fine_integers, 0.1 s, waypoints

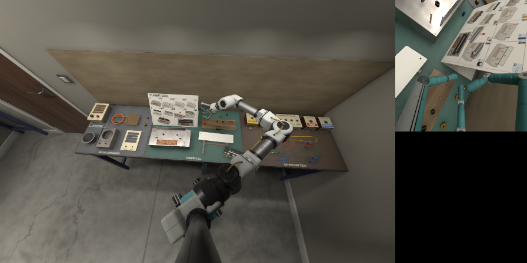R 544 -462 151, 50 24 -83, 74 -62 27, 21, tips 0 -17 200, 14 8 146, -16 9 199. Base. Head -35 62. Camera 32 -49 1079, 38 -26 -89, -57 -82 0
54375,-46208,15090,26570,13706,9110,2130,0,-1724,19979,1379,808,14583,-1563,877,19950,0,0,0,-6059,10843

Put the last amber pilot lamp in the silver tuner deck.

57598,-52091,12090,27090,13090,8012,2138,0,-1719,19982,1427,845,14641,-1570,854,19956,23,30,-7,-6030,10848
